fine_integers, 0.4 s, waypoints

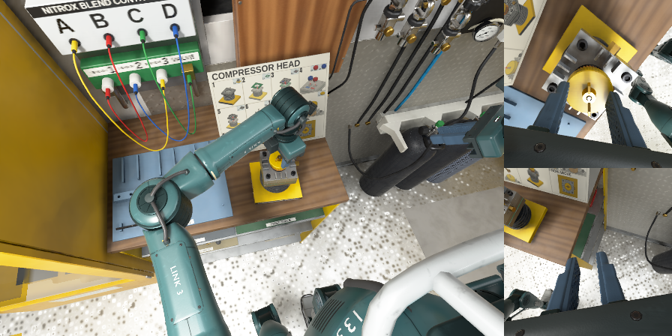R 388 -317 305, 50 27 -82, 47 -88 0, 20. L 489 12 177, 0 0 -100, -96 -27 0, 43. Base. Camera 190 168 807, 41 -11 -91, -26 -97 0
38757,-31671,30530,-27842,-7033,-8663,2046,48914,1174,17653,24990,-19027,68,4298,0,0,0

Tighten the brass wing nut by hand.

38757,-31670,30530,-27842,-7034,-8663,2046,48859,1138,17624,24953,-19077,65,0,15,-8,-4
